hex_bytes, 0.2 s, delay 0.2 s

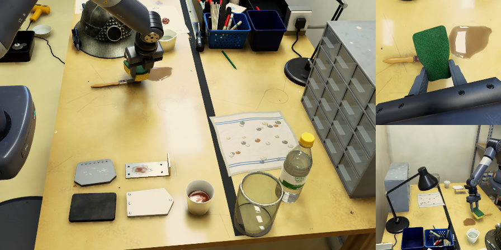R -114 779 1059, -17 93 33, 89 1 46, 42. Camera 1602, 4 69 72, 100 -5 0

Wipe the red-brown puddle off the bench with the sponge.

7EA903891800800800A2E
